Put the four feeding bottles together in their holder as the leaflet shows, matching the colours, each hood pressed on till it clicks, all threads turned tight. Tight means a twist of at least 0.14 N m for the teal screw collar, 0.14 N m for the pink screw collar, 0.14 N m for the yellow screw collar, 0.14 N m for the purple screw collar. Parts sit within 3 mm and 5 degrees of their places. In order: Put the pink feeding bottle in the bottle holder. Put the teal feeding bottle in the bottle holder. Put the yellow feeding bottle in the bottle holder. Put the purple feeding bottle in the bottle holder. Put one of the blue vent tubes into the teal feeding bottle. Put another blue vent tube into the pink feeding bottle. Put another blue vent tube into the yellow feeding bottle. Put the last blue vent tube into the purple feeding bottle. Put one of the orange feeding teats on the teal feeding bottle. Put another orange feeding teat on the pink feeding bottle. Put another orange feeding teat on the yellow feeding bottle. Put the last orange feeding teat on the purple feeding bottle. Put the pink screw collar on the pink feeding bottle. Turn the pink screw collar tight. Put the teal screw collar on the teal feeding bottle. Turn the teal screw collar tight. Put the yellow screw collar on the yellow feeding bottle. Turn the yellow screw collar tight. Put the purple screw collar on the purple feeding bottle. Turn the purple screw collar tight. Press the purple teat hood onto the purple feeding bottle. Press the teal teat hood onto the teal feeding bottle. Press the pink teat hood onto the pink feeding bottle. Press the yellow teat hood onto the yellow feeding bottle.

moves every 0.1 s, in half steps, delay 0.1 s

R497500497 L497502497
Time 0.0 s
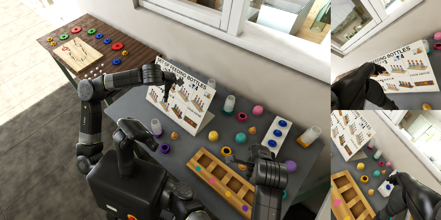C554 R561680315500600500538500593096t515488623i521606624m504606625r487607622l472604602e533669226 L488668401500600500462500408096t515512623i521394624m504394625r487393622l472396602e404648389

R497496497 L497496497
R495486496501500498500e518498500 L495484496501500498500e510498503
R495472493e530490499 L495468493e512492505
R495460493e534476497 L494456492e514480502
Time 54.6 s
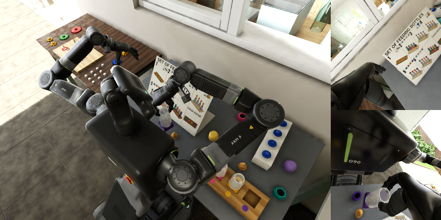C554 R482668370500600501401500488032t515520624i524569625m507567625r490543556l478542551e567637337 L429669461501600500411501454096t515512623i521394624m504394625r487393622l472396602e347653413

R606502410498542499500e563510327
R607504413498544499500e545518315
R607502413498548499500e522520302
R610502412498550499500e499528294
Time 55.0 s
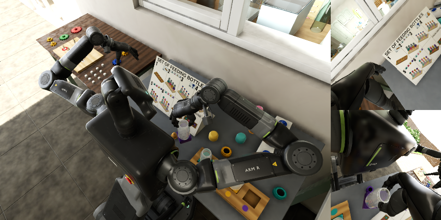C554 R503667352500600501401500517032t515520624i524569625m507567625r490543556l478542551e579640303 L429669461501600500411500454096t515512623i521394624m504394625r487393622l472396602e347653413

R609504409500550500500e470534292
R611504410499550502500e445536301
R611504410497548501500
R610502412498548499500
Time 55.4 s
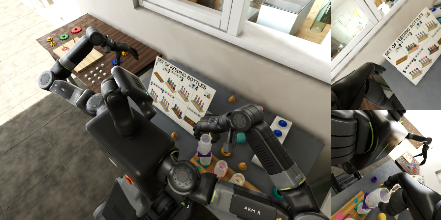C554 R524667334499600501413499550032t515520624i524569625m507567625r490543556l478542551e574647261 L429669461501600500411501453096t515512623i521394624m504394625r487393622l472396602e347653413

R610502412498546499500
R611502415498542499500
R611504415498538499500e422524425
R611510415498534499500e434524446
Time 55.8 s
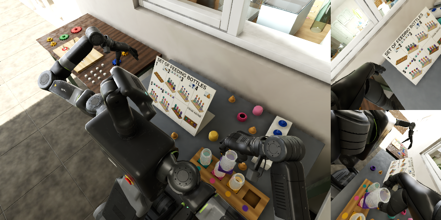C554 R544667316500600501432499574032t515520624i524569625m507567625r490543556l478542551e554652233 L429669461501600500411501453096t515512623i521394624m504394625r487393622l472396602e347653413

R610526416497532501500
R602548421497528501500t503521495i498489497m499492497
R586580435498524499500
R565608451498522499500
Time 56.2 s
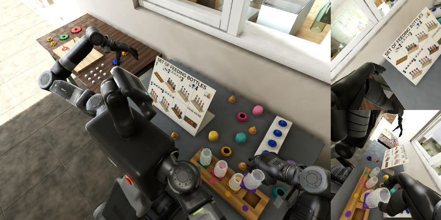C554 R564673299499600501450498586032t515520624i524569625m506567625r490543556l478542551e541656223 L429669461501600500411501453096t515512623i521394624m504394625r487393622l472396602e347653413

R540624472498520499500
R520624488498516499500e466506483
R508600498499510497500e476508489
R504572502499506497500
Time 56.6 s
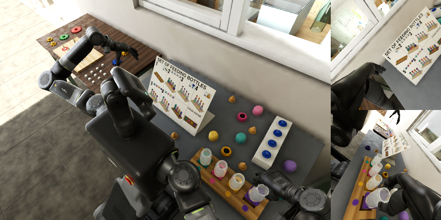C554 R570696294499600501461499592032t516520624i524569625m506567625r489543556l478542551e531656219 L429669461501600500411501453096t515512623i521394624m504394625r487393622l472396602e347653413

R502538501
hold
hold
hold
hold
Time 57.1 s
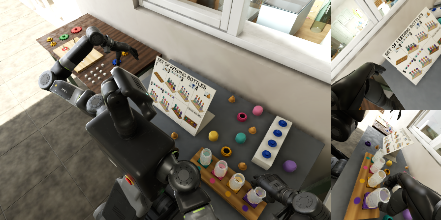C554 R570702294500600500462500593032t516520624i524569625m506567625r490543556l478542551e530657218 L429669461500600500411501453096t515512623i521394624m504394625r487393622l472396602e347654413

R501504503
hold
R500504504
hold
R501502503
hold
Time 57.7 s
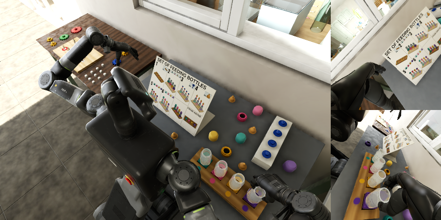C554 R570702294500600500462500593032t516520624i524569625m506567625r489543556l478542551e530657218 L429669461500600500411500453096t515512623i521394624m504394625r487393622l472396602e347654413

hold
R504504502
R505508503500498500500
R505512503
R504514502500498500500
R504512502500498500500
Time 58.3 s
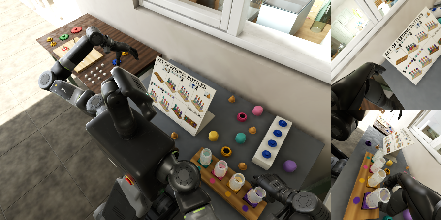C554 R571704294500600500461500592032t516520624i524569625m506567625r489543556l478542551e531657218 L429669461500600500411500453096t515512623i521394624m504394625r487393622l472396602e347654413

R502512501
R502514501
R502514501t501521495m500493498
R501514503
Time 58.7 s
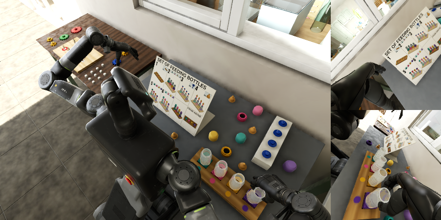C554 R571706294500600501461500592032t516520624i524569625m506567625r490543556l478542551e531657219 L429669461500600500411500453096t515512623i521394624m504394625r487393622l472396602e347654413

R501512503
R501514503
R502514501
R502512501
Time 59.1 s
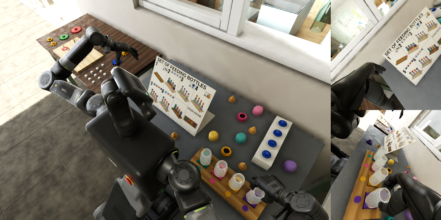C554 R571708294500600500461500592032t515521624i524569625m506567625r489543556l478542551e531656219 L429669461500600500411500453096t515512623i521394624m504394625r487393622l472396602e347654413

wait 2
Rt502516497i499491498m500494498
Rt501505499i500497499m500498499
Rt500499500i500501500m500501500
Rt500499500i500501500m500501500
Rt500498500i500502500m500502500
Rt500498500i500502500m500502500
Rt500495500i500507500m500507500r500499501l500499501
R502494501t500495500i500508500m500509500r500499502l500500503
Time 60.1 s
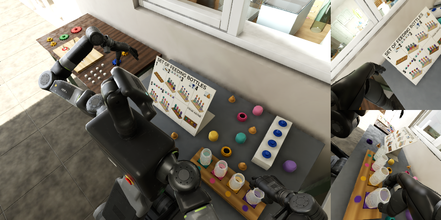C554 R571709294500600500461500592038t515518624i524572625m506570625r490543556l478542551e531656219 L429669461500600500411500453096t515512623i521394624m504394625r487393622l472396602e347654413

R502474501500502500500t500497500r500498506l500499503
R508458514500506500500i499503500r500499504l501498506
R527452542499510502500t500501500r500499506
R550462575499514502500r500499505l500500503
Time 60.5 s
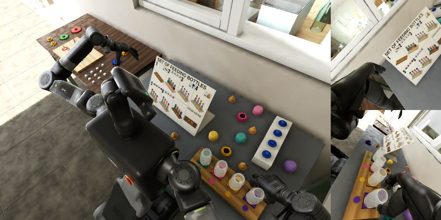C554 R572704295500600501462500593050t514513624i524579626m506579625r490541561l478540555e531656219 L429669461500600500411501453096t515512623i521394624m504394625r487393622l472396602e347654413

R567484603500520500500r500499503l501500502
R574504614500524500500r500500502
R577512617500530500500l501500501
R577514617501534498500l500500501
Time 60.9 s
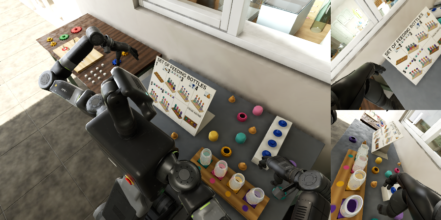C554 R583699312499600500474500597050t515514624i523580626m506579625r490540565l479539559e548654228 L429669461500600500411500453096t515512623i521394624m504394625r487393622l472396602e347654413

R576514619501538498500
R578514620501538498500
R579514618501540498500e569494595
R579514618501540498500e562490603
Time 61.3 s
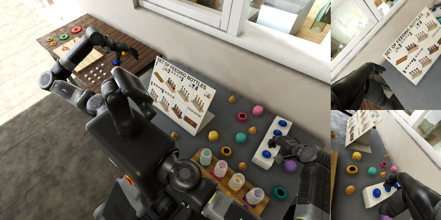C554 R599701335499600500498500600050t515514624i523580626m506579625r490540566l478539560e564654244 L429669461500600500411501453096t515512623i521394624m504394625r487393622l472396602e347654413

R579512618499538497500
R579516618499534497500
R579514618501528498500
R576518615501524498500
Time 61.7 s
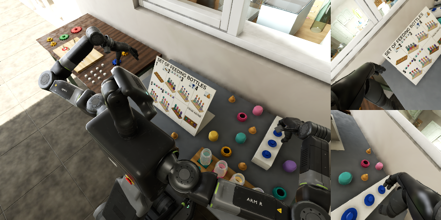C554 R614703358499600500523500597050t515514624i523580626m506579625r490540566l478539560e576653266 L429669461500600500411500453096t515512623i521394624m504394625r487393622l472396602e347653413

R571526607499520497500e519502627
R559536587499516497500e508506610
R538546551e503512570
R517546519502506496500
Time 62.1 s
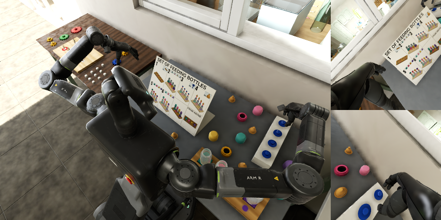C554 R628708379499600500536501593050t515514624i523580626m506579625r490540566l478539560e581654290 L429669461500600500411500453096t515512623i521394624m504394625r487393622l472396602e347653413

hold
R502510496
hold
hold
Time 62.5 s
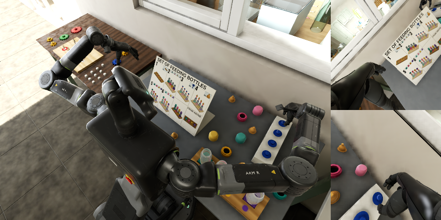C554 R630713382500600501538499592050t515514624i523580626m506579625r490540566l478539560e581656294 L429669461500600500411500453096t515512623i521394624m504394625r487393622l472396602e347654413

hold
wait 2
R500500496
hold
hold
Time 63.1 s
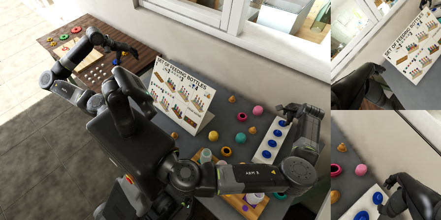C554 R630713381500600501538499592050t515514624i523580626m506579625r490540566l478539560e581656294 L429669461500600500411500453096t515512623i521394624m504394625r487393622l472396602e347654413

hold
R500518500t500505500i500495500m500496500
R499532502m500495500
R497540501t500505500i500495500m500495500
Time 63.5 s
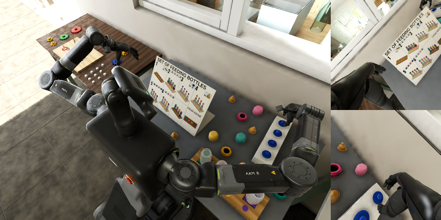C554 R630715381500600501538499592045t515517624i523577626m506577625r490540566l478539560e581657294 L429669461500600500411500453096t515512623i521394624m504394625r487393622l472396602e347654413

R500534500t500504500i500494500m500495500
R501524498t500504500i500494500m500495500
Rt500504500i500494500m500495500
Rt500504500i500494500m500495500
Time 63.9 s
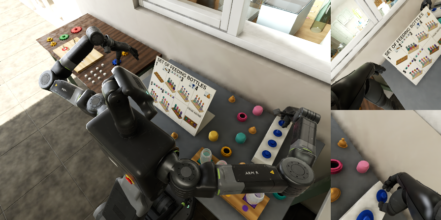C554 R630721381500600501538499592033t515522624i523570626m506570625r490540566l478539560e581660294 L429669461500600500411500453096t515512623i521394624m504394625r487393622l472396602e347654413

Rt500504500i500494500m500495500
Rt500505500i500494500m500495500
Rt500505500i500494500m500495500
Rt500505500i500494500m500495500
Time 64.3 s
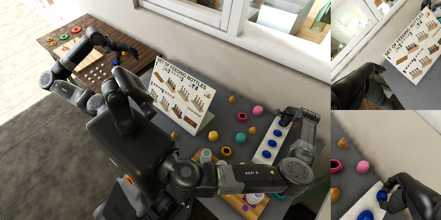C554 R630720381500600501538499592022t515527625i523563626m506564625r490540566l478539560e581660294 L429669461500600500411500453096t515512623i521394624m504394625r487393622l472396602e347654413

Rt500500499i500499500m500495500
Rt500499500m500495500
Rm500495500
R500502500m500495500
